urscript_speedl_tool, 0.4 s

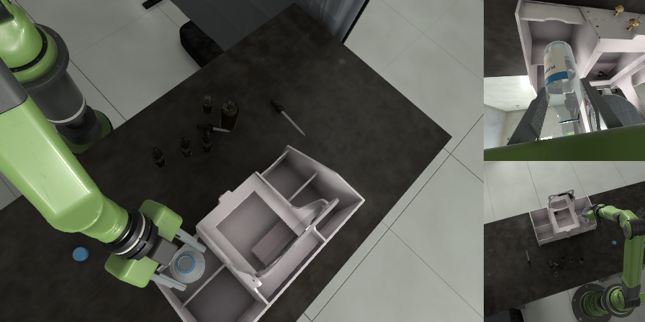R -26 574 15, 55 79 -27, 44 0 90, 56. Camera 766, 10 93 34, 99 -11 0

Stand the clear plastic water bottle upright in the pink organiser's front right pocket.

speedl(in_tool([0.015, -0.002, 0.019, 0.00, 0.00, 0.00]), a=5)
rq_move(138)
